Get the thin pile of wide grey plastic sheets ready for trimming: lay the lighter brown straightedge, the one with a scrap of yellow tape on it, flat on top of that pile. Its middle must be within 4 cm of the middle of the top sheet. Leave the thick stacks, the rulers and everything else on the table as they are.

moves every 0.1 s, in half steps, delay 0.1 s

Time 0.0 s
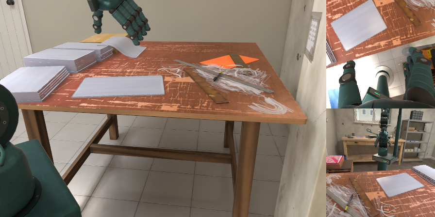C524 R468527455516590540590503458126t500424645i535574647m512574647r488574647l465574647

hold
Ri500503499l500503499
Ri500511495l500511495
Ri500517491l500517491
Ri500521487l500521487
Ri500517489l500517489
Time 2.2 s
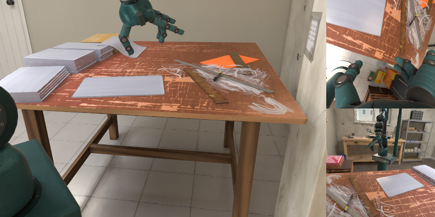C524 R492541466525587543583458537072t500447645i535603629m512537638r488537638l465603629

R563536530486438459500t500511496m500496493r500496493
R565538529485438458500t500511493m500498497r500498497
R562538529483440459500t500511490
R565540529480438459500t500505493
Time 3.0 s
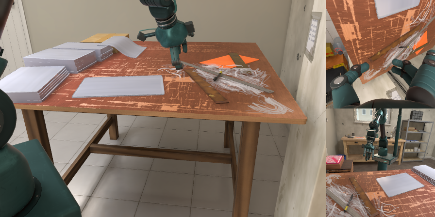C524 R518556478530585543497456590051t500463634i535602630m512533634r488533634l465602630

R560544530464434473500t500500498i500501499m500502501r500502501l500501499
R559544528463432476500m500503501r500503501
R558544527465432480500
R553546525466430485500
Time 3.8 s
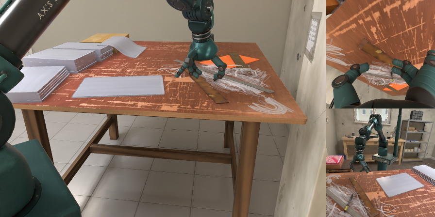C524 R540577489516597519408507539053t500464632i535603629m512535634r488535634l465603629

R526536515473440502500
R522536510477446504500
R516534510481452506500
R512530508484458509500
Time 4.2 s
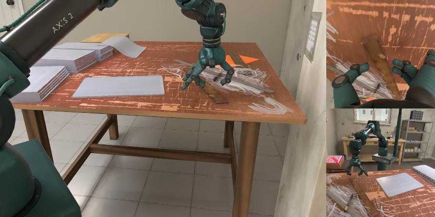C524 R544583490507599509400507504053t500464632i535603629m512535634r488535634l465603629

R507524505487466509500
R504520502490474506500
R503514503493482504500
R501510502495488504500
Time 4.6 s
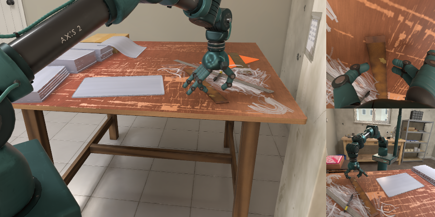C524 R545588491501600501402501482053t500464632i535603629m512535634r488535634l465603629

R500504500497494503500
hold
hold
R502502499500500500500
R507508499500500503500
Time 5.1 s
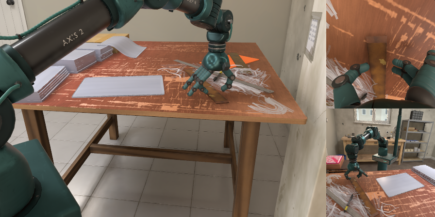C524 R545588491500600500402500480053t500464632i535603629m512535634r488535634l465603629

R511514498498500504500
R510518496
R507518496
R504514499
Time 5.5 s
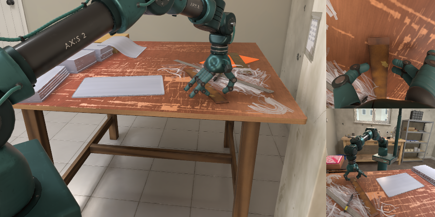C524 R547591490498600499402498480053t500464632i535603629m512535634r488535634l465603629

R503514500
R500512500
R500510500
R499508498
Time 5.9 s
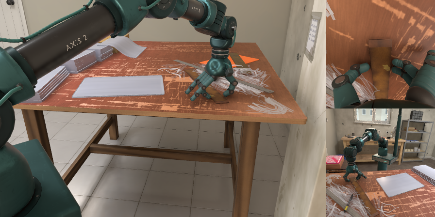C524 R548593490498600500402498480053t500464632i535603629m512535634r488535634l465603629

R499510498
hold
Rt500499501
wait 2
R499506498t500498501
R500502497t500501499m500498498r500498498
Rt500505498m500495497r500495497
R499502498500498500500m500495497r500495497
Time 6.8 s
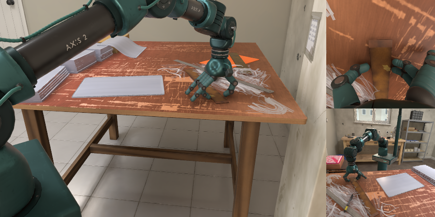C524 R548593490498600499402498480050t500465630i535603629m512533632r488533632l465603629

Rt500504498m500496498r500496498
Rm500497499r500497499
Rm500495500r500495500
Rt500502500m500495500r500495500
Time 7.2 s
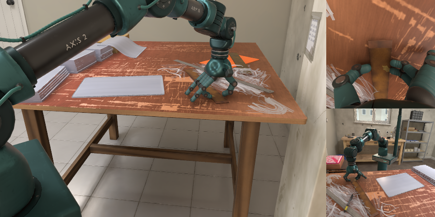C524 R547593490498600499402498479042t500468629i535603629m512528631r488528631l465603629

Rt500505499i500499501m500498499r500498499l500499501
Rt500506499i500497503l500497503
Ri500496504l500496504
Rm500497499r500497499
Rt500506498m500496499r500496499
Rt500507498
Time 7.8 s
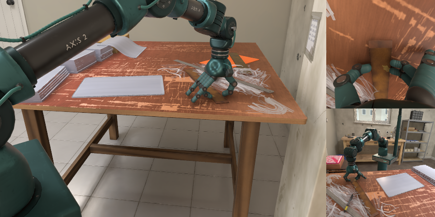C524 R548593490499600500402498480041t500469629i535599633m512529631r488529631l465599633

hold
Rt500508497i500498501m500495498r500495498l500498501
hold
Rt500509497i500498501m500494498r500494498l500498502
Ri500495504m500493498r500493498l500495504
hold
Rt500511496i500494504m500492497r500492497l500497502
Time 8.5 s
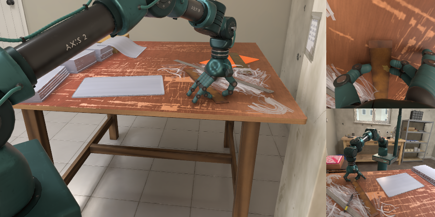C524 R548593490499600500402499480041t500469629i535594636m512529631r488529631l465594636

Ri500497502
hold
Rt500512496i500496502m500491497r500491497l500497502
Rt500513495l500496503
hold
Rt500514494i500495503m500489496r500490496l500496503
R503502500500500500500
R503498500500500503500r500489496l500498502
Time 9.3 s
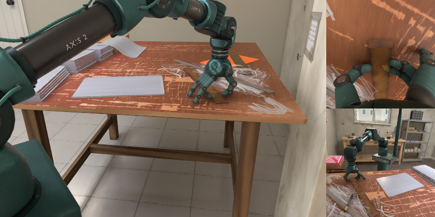C524 R547593490498600499402498480041t500469629i535591638m512529631r488529631l465592638

R503494500498500504500
R496488495497502508500t500515494i500495503m500487495r500487495l500499500
R488484492496504511500
R476486481497508508500t500516493i500496502m500486494r500486494l500502498
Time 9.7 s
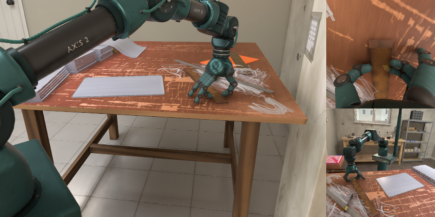C524 R547592489492600497402492481041t500470629i535586641m512529631r488529631l465588641

R462492472498512504500
R453492464500514500500t500517492i500497502m500485494r500485494l500504497
R449494459500516500500
R450494461500516500500t500518491i500497502m500484493r500485493
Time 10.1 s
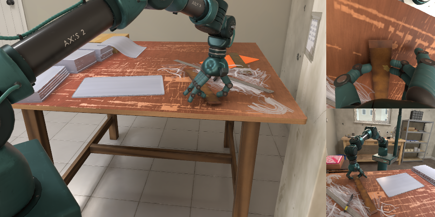C524 R539591483491600498401491490041t500470629i535583642m512529631r488529631l465586642

R457496463498514501500
R467496468500510503500t500519491i500497501r500484493l500504498
R478496474501506502500
R487500482501504502500t500520490i500498501m500483492r500483492l500503498
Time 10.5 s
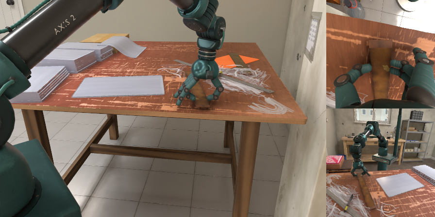C524 R530591476491600499400491499041t500470629i535580644m512529631r488529631l465587641

R492504488501502502500
R499506496i500499501l500499501
R500506497t500515493m500487495r500487495
R500504500t500505498m500495499r500495499l500499500
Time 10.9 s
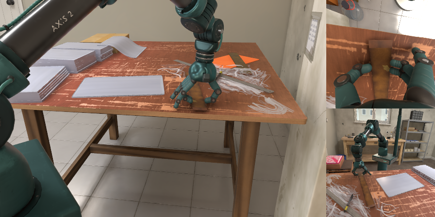C524 R529593474490600500400490500041t500470629i535579645m512529631r488529631l465589640

Rt500499500i500500499m500501500r500501500
R500500500l500502499
Rt500497500m500503500r500503500
Rt500495500i500509496m500504500r500504500l500508495
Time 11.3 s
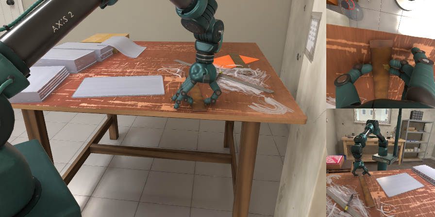C524 R529593474490600500400490500041t500470629i535578644m512529631r488529631l465586642

Rt500493503i500515492m500506504r500506504l500511492
Ri500518489m500504503r500505503
Ri500515490r500503502l500506495
Rt500498501l500504497
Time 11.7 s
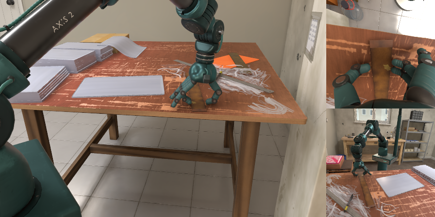C524 R529593474490600500400490500052t500465631i535594636m512534634r488535634l465594637

Rt500499500i500506495l500504497
hold
Rt500498500l500504497
Rt500498501i500504497l500504496
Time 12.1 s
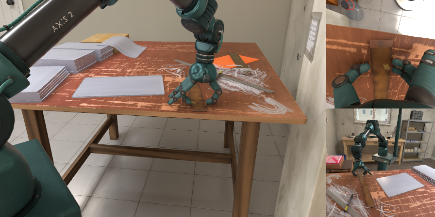C524 R529593474490600500400490500052t500465631i535599632m512534634r488535634l465597634

Ri500504496l500504496
Rt500497501
R500494506i500501499l500502498
R500488516502500499500
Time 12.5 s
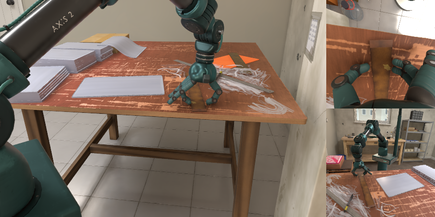C524 R529592474490600500400490500053t500463631i535603629m512534634r488535634l465597634

R500482537t500499501
R500480558500500497500
R500484574499502496500t500501500
R500490579
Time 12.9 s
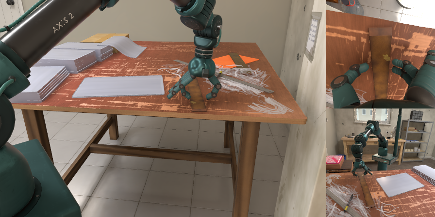C524 R529589483492600500400492500054t500462632i535603629m512534634r488535634l465596635

R498496584502500496500
R500500582500500494500
R499504578
R499508572502500496500
